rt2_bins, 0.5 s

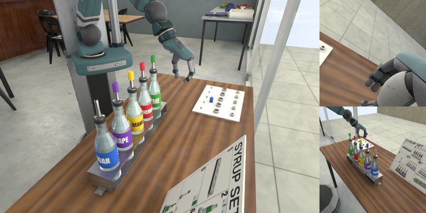R 590 218 215, 0 -1 -100, 93 36 -1, 27, tips 15 26 124, 23 67 125, 6 68 126. Base. Camera 1135 -167 506, -74 40 -54, 47 88 -1

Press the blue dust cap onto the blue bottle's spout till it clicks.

0 107 209 82 128 128 162 182 128 128 128 128 128 128 128 128 128 128 128 128
